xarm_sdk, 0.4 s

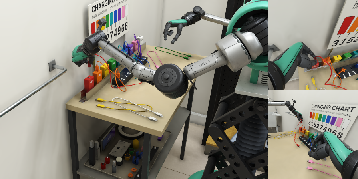R 455 -299 162, 6 63 -78, 78 45 42, 14, tips 15 26 125, 15 67 125, 7 44 74, -9 40 66, -22 39 59. L 672 133 168, 1 -57 -82, -100 -6 3, 1, tips 15 -35 124, 16 -58 126, 6 -45 62, -10 -44 56, -22 -42 51. Base. Camera 17 1188 744, 33 -80 -50, -91 -40 4
right.set_servo_cartesian([455.0, -299.0, 162.4, 151.4, -27.8, 134.3])
right.set_gripper_position(126)
right.move_thumb(15.0, 26.2, 124.8)
right.move_index(14.9, 66.9, 125.1)
right.move_middle(6.6, 43.9, 73.9)
right.move_ring(-9.5, 39.9, 66.0)
right.move_little(-21.6, 38.8, 59.1)
left.set_servo_cartesian([672.0, 133.4, 168.5, 177.7, -34.5, -85.3])
left.set_gripper_position(13)
left.move_thumb(14.8, -34.9, 124.4)
left.move_index(15.7, -57.7, 126.0)
left.move_middle(6.4, -44.9, 62.4)
left.move_ring(-10.3, -43.6, 55.6)
left.move_little(-22.0, -41.6, 51.0)
base.move(0.0, 0.0, 0.0)

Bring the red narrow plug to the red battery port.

right.set_servo_cartesian([455.1, -299.0, 162.2, 151.4, -27.8, 134.3])
right.set_gripper_position(127)
right.move_thumb(15.4, 26.8, 125.0)
right.move_index(14.4, 67.7, 126.0)
right.move_middle(6.5, 43.5, 73.1)
right.move_ring(-9.5, 39.9, 66.2)
right.move_little(-21.3, 39.2, 58.4)
left.set_servo_cartesian([674.0, 133.9, 136.3, 177.5, -36.1, -83.2])
left.set_gripper_position(0)
left.move_thumb(16.0, -47.4, 120.4)
left.move_index(17.8, -43.5, 120.9)
left.move_middle(6.3, -45.0, 62.4)
left.move_ring(-10.7, -43.1, 56.0)
left.move_little(-21.4, -40.8, 51.4)
base.move(0.0, 0.1, 0.0)
